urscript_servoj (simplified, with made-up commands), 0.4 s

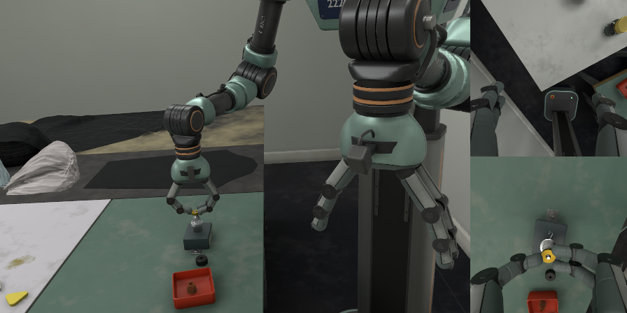R joints -14 22 103 21 -88 -130, 346 -343 78, 0 0 -100, -71 71 0, 11, tips 0 -16 130, 12 12 131, -12 12 131. L joints 38 -7 77 -6 -115 92, 592 189 289, 0 0 -100, 0 -100 0, 126, tips 0 75 145, 12 -74 147, -12 -74 147. Torso joints 856. Camera 1042 343 557, -74 -58 -33, -59 80 -8
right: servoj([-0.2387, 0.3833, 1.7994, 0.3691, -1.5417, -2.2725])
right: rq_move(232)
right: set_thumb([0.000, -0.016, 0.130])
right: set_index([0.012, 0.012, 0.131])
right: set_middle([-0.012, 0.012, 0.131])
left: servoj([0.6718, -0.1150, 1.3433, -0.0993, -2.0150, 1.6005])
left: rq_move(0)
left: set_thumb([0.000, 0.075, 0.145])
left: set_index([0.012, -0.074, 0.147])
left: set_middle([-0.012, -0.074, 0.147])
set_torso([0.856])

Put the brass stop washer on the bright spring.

right: servoj([-0.2359, 0.3740, 1.7781, 0.3605, -1.5246, -2.2815])
right: rq_move(255)
right: set_thumb([0.000, -0.012, 0.127])
right: set_index([0.012, 0.008, 0.129])
right: set_middle([-0.012, 0.008, 0.129])
left: servoj([0.6725, -0.1152, 1.3418, -0.0995, -2.0145, 1.6007])
